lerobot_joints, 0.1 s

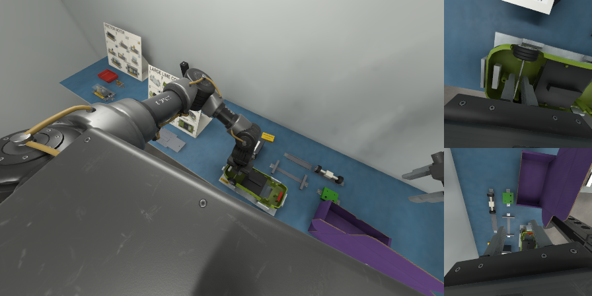R joints 127 55 -125 123 -75 15 55, 430 -380 1220, 0 0 -100, -99 -16 0, 52. L joints 71 8 -117 98 -63 -22 -6, 382 77 898, 0 0 -100, -11 -99 0, 15. Torso joints 938. Base. Camera 109 29 1616, 44 22 -87, 45 -89 0
{"right_j1.pos": 126.5, "right_j2.pos": 54.8, "right_j3.pos": -125.0, "right_j4.pos": 123.4, "right_j5.pos": -75.3, "right_j6.pos": 14.5, "right_j7.pos": 55.0, "right_grip.pos": 48, "left_j1.pos": 71.3, "left_j2.pos": 7.7, "left_j3.pos": -117.5, "left_j4.pos": 98.5, "left_j5.pos": -62.6, "left_j6.pos": -22.5, "left_j7.pos": -6.5, "left_grip.pos": 13, "t1.pos": 938.2, "forward.pos": 0.0, "left.pos": 0.0, "turn_left.pos": 0.0}

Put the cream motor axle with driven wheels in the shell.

{"right_j1.pos": 122.7, "right_j2.pos": 53.4, "right_j3.pos": -125.5, "right_j4.pos": 120.0, "right_j5.pos": -73.1, "right_j6.pos": 12.2, "right_j7.pos": 49.4, "right_grip.pos": 44, "left_j1.pos": 73.8, "left_j2.pos": 8.2, "left_j3.pos": -115.9, "left_j4.pos": 102.3, "left_j5.pos": -65.4, "left_j6.pos": -21.3, "left_j7.pos": -2.7, "left_grip.pos": 13, "t1.pos": 938.2, "forward.pos": 0.0, "left.pos": 0.0, "turn_left.pos": 0.0}
